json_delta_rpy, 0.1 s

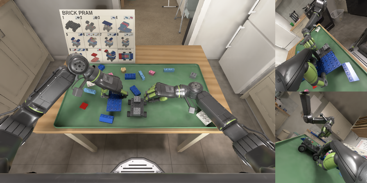R 435 -55 33, 1 70 -72, 2 72 70, 12, tips 15 34 124, 24 62 126, 6 60 125, -10 40 66, -21 39 60. L 409 104 89, 0 1 -100, 2 100 1, 33, tips 16 -15 109, 15 -81 112, 6 -45 63, -10 -42 56, -22 -41 51. Base. Head 0 55. Camera 94 0 595, 57 0 -82, 0 -100 0

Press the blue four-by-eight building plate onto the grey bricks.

{"right": {"position": {"x": 0.2, "y": -0.4, "z": -0.1}, "grip": 0.12, "index": {"index_x": -1.0, "index_y": -1.4, "index_z": -0.3}}, "left": {"position": {"x": -4.2, "y": -25.9, "z": -0.5}, "rotation": {"roll": -0.1, "pitch": -0.2, "yaw": 0.2}, "grip": 0.19}}
